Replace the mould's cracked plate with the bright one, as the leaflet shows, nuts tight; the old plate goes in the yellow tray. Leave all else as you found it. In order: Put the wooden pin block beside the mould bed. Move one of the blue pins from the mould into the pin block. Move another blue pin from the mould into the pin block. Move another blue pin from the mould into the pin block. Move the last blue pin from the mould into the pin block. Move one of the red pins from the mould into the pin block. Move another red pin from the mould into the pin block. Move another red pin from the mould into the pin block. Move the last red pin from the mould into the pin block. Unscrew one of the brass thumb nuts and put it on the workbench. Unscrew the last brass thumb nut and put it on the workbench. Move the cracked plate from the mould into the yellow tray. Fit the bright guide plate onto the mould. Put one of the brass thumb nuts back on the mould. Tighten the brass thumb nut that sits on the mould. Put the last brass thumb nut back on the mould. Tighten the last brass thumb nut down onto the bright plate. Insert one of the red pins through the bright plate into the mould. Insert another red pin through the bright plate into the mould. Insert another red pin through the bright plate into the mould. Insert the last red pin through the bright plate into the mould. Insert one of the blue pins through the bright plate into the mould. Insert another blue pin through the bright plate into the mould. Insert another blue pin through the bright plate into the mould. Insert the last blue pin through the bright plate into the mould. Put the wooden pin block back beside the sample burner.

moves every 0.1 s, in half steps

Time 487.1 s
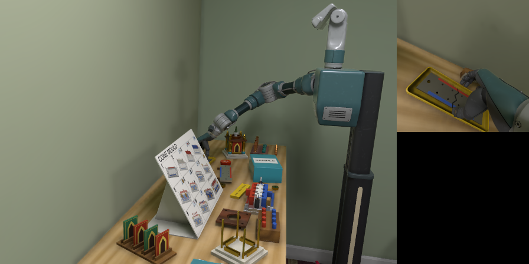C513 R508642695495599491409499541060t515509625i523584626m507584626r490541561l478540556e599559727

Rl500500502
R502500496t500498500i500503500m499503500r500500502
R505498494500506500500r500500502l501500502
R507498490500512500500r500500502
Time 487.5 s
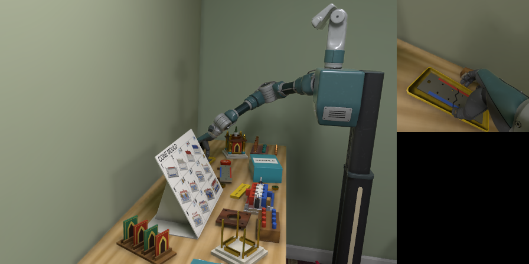C513 R508642695495599491410500544064t515507625i523586626m506587626r490541564l479540559e599559727

R510498487502522499500r500500502l501500501
R515498483502532499500
R517498479502536499500r500499501
R517498479502538499500r500499501
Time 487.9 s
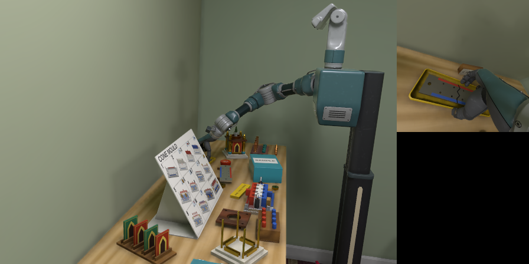C513 R511642692494600492422500563065t515507625i523587626m506587626r490540566l479540559e597561725

R517498479502540499500
R517496479502540499500
R519496478502538499500
R517498479502538499500
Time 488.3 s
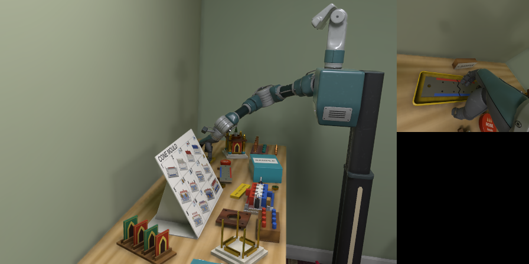C513 R514641688493600495443500582065t515507625i523587626m506587626r490540566l479540559e594564720

R519498478502540499500
R518498481502540499500
R518498481500540497500
R517498479500538497500
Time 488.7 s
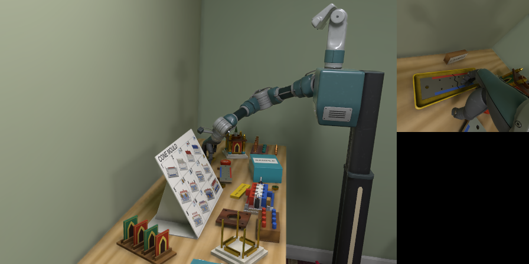C513 R518641684493600497469500595065t515507625i523587626m506587626r490540566l479540559e589567715

R517498479500538497500
R517496479502540499500
R519498478502540499500e478506469
R517498479502538499500e474496469
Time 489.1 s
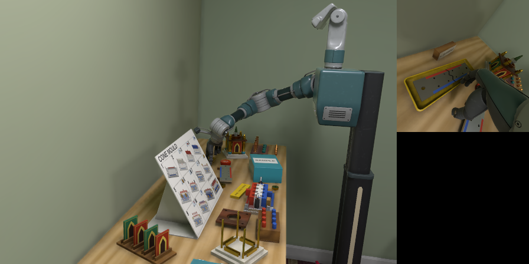C513 R521641680493600500497500600065t515507625i523587626m506587626r490540566l479540559e585570709

R515496481500538497500e477496473
R517496479500540497500e479496473
R517498479499540498500e478488474
R518498481500538500500e475476477
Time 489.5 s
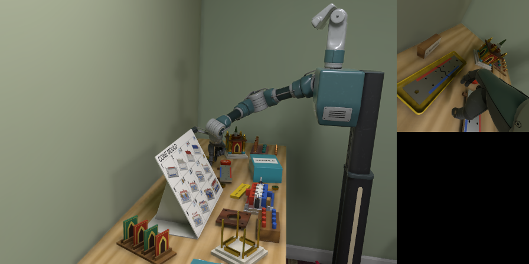C513 R524641676495600501525500597065t515507625i523587626m506587626r490540566l479540559e581568703

R518496481499538498500e475476477
R517496479499540498500e476478475
R517496479499540498500e480480477
R517498479499538498500e477474477
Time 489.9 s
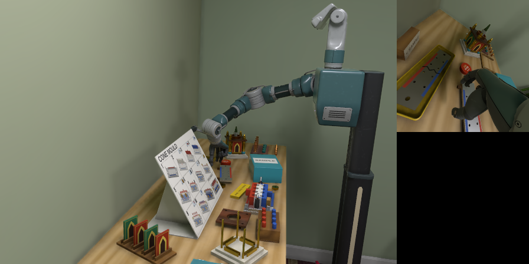C513 R528640673496600502551501586065t515507625i523587626m506587626r490540566l479540559e576563699

R518498481499538498500e483478481
R517496482499540498500e485486481
R518496481499540498500e488488484
R517498479499540498500e489490486
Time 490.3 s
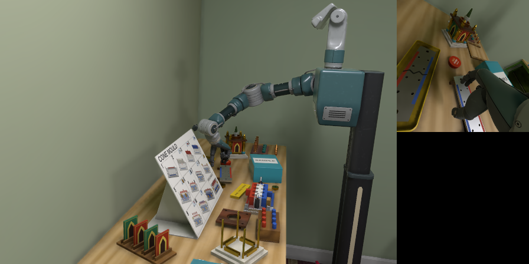C513 R531640669497600502573501568065t515507625i523587626m506587626r490540566l479540559e573559695

R517498479499538498500e496502491
R518498481499538498500
R518498481499540498500
R518498481499540498500
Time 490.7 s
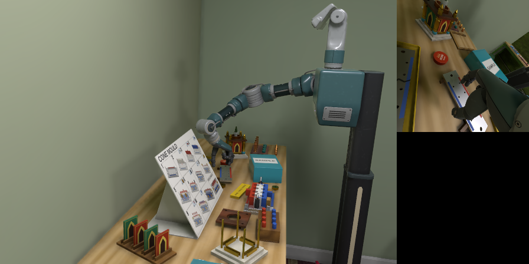C513 R535640665499600502589500545065t515507625i523587626m506587626r490540566l479540559e573560695

R518498481498538501500
R518496481498538501500
R520498480497540500500
R517498479499540498500
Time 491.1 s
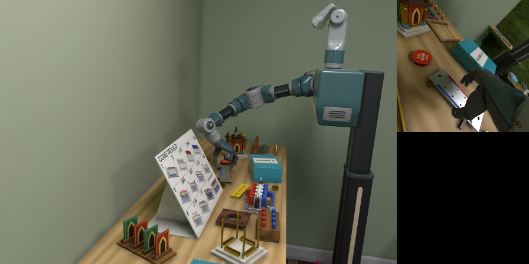C513 R538640662499600501598500518065t515507625i523587626m506587626r490540566l479540559e575563697

R517498482500536500500
R515498483498532501500
R513498485497526500500
R510498490499518498500
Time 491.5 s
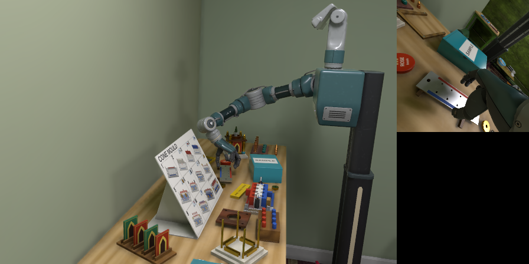C513 R541639659500600500600500496065t515507625i523587626m506587626r490540566l479540559e577564700

R505498494500508500500
hold
hold
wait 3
R500500500
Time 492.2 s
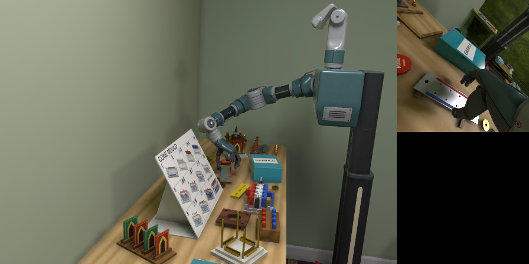C513 R541639658500600500600500495065t515507625i523587626m506587626r490540566l479540559e577564701

hold
hold
hold
R499506498
R496514501
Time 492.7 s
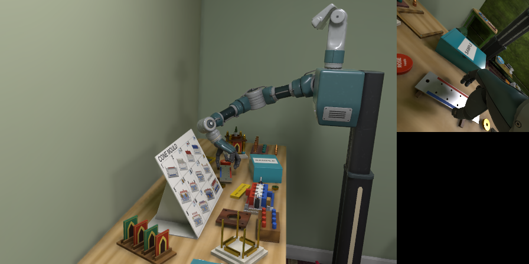C513 R540640659500600500600500495065t515507625i523587626m506587626r490540566l479540559e577565700

R497522500
R499528498
R502532499
R502530499t500502500i500498500m500497500
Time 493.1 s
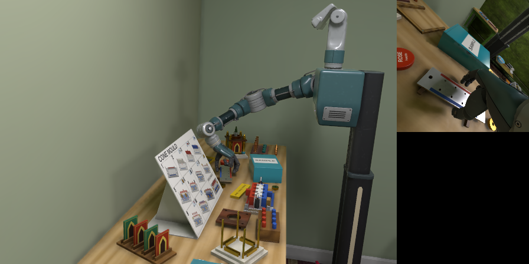C513 R540646659500600500600500494065t515507625i523587626m506587626r490540566l479540559e577567698

R503520498t500504500i500496500m500495500
R503512498t500504500i500496500
R502504499t500504500i500496500m500494500
Rt500504500i500495500m500495500
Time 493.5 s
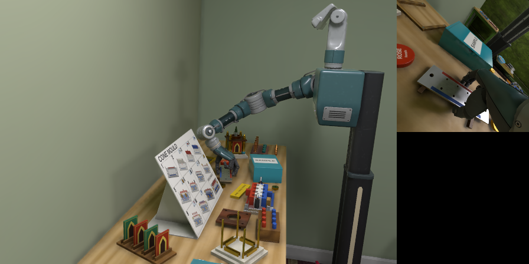C513 R540649659500600500600500495055t515511625i523582626m506581626r490540566l479540559e577569697

Rt500504500i500495500m500494500
Rt500499500i500499500m500500499
Rt500506500i500498500m500497499r500500499
Rt500512498i500496499m500494498r500500497l500500497
Rt501517498i500493499m500492498
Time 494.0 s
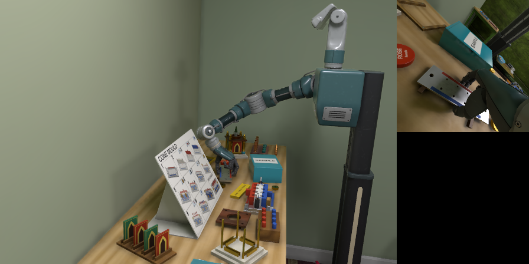C513 R540649659500600500600500495052t515513624i524580625m506579625r490540564l479540558e577569697

Rm500492498r500500497
Rt501517498i499491499m500490498r500500497l501500498
Rl501501498
Rr500500497l501501498
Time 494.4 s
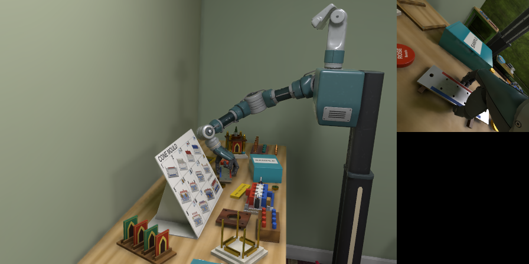C513 R540649659500600500600500495051t516513624i523579625m506579625r490540561l479540555e577569697

R503496498l500500498
R503480498r500501497l500500498
R500462497
R500442497r500501498l500501498
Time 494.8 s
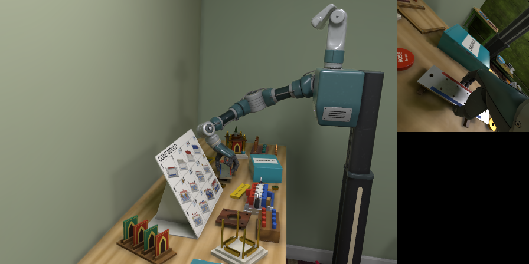C513 R540644659500600500600500495051t516513624i523579625m506579625r490541558l479540553e577567698

R500430497500496500500
R500426497500490500500
R499430496500482500500i500492499r499501499l500501499
R501444494502474499500e488460497
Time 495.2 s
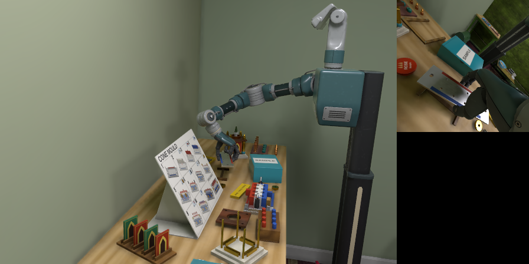C513 R540630659499600500600501504051t516513624i524579625m506579625r490541557l478542551e576560701

R499460496502466499500e479454486
R498478494500462500500r500502499e477452480
R498492494500460500500e481464479
R501498494500460500500e483472478
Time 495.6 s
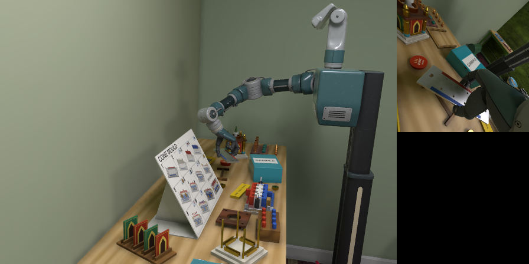C513 R539626658500600500595500531051t516513624i524579625m506579625r490543556l478542551e573551698

R501498494500460500500e482470476
R499496496500460500500
R499498496502460499500
R499498496502460499500
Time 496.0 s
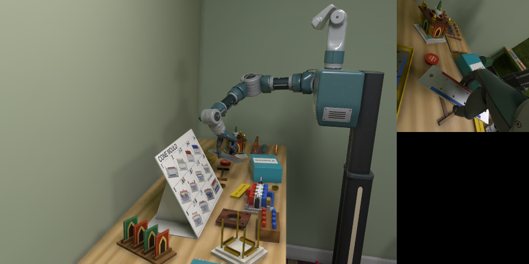C513 R539626658500600500582500557051t516513624i524579625m506579625r490543556l478542551e570547695

R499496496500460500500
R499496496500460500500
R498498494500460500500
R500498493500460500500
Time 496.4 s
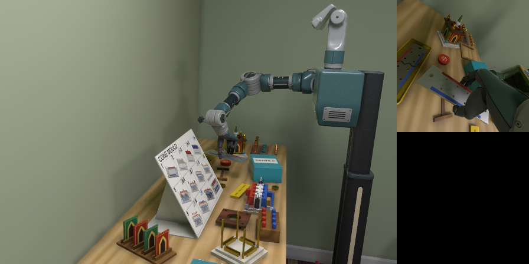C513 R538626657500600500562500578051t516513624i524579625m506579625r490543556l478542551e569545693

R501498494500460500500
R499498496501462502500
R499498496501462502500
R498498494500460500500
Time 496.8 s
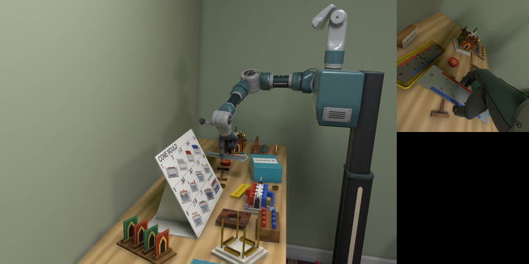C513 R538626656500600500538500593051t516513624i524579625m506579625r490543556l478542551e569542693

R501498494500460500500
R498496494500460500500
R499496496500460500500e499480498
R499498496500460500500
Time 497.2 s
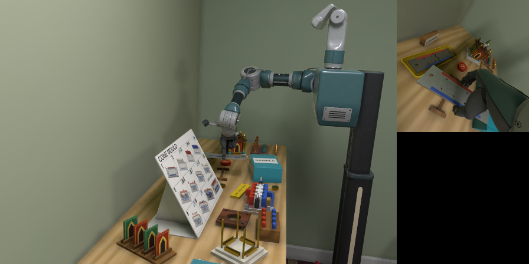C513 R537626656500600500506500600051t516513624i524579625m506579625r490543556l478542551e569538693

R501498494500460500500
R501498494500460500500e505500514
R499496496500460500500
R499498496500462500500
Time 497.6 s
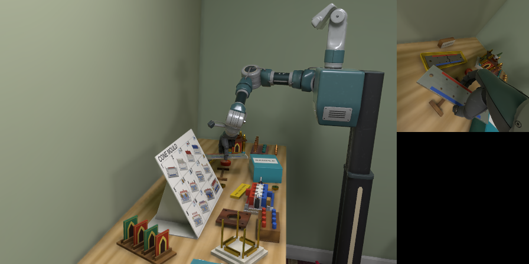C513 R537626655500600500480500598051t516513624i524579625m506579625r490543556l478542551e570537695

R498498494500462500500
R500498493500460500500
R498496494498460501500
R499498496500460500500
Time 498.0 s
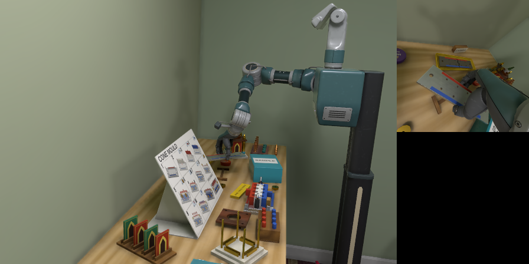C513 R536626654500600499454501589051t516513624i524579625m506579625r490543556l478542551e571534698

R499498496500460500500
R499498496500460500500
R501496494498460501500
R501498494498460501500
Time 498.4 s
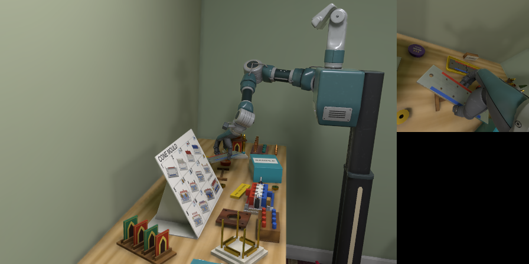C513 R536626654500600499430501571051t516513624i524579625m506579625r490543556l478542551e573531701

R499498496501462502500
R498498494501462502500
R500496493500466500500
R501496494500474500500
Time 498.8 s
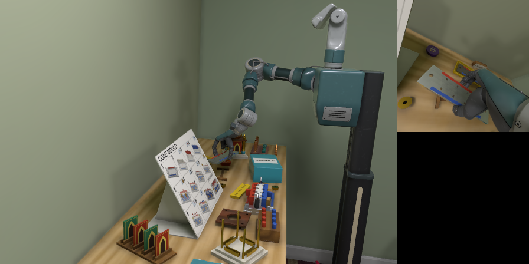C513 R535626653500600500414500551051t516513624i524579625m506579625r490543556l478542551e575529704

R500498497500482500500e511502517
hold
hold
hold
Rt502517498i499492499m500492499
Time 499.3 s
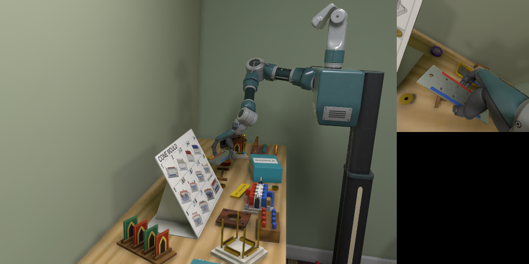C513 R535626653500600500411500546051t516513624i524579625m506579625r490543556l478542551e577529706

hold
B497501501
B490505506
R503496498 B479510513
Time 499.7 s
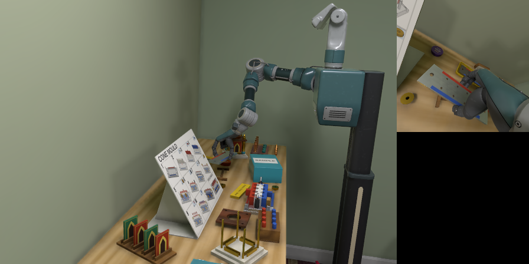C513 R536627652501600499411501546051t516513624i524579625m507579626r490543556l478542551e577529705

B467516519
B456521525
B448524529
B443526533
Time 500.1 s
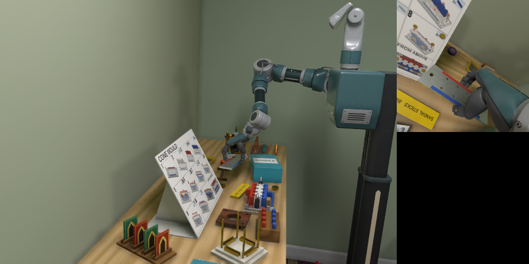C513 R549626632500600500408500540051t516513624i524579625m507579626r490543556l478542551e586529688

B440527534
B439528535
B440527534
B445526532
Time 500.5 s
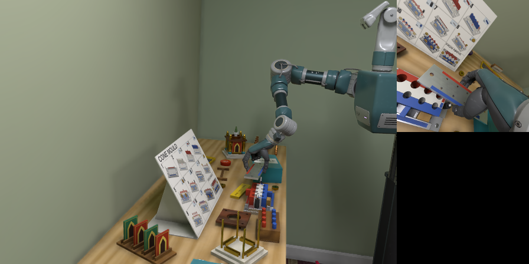C513 R570626605500600500405500530051t517513624i524579625m507579626r490543556l478542551e601529665

B451523528
B459519524
B468514518
B480509512
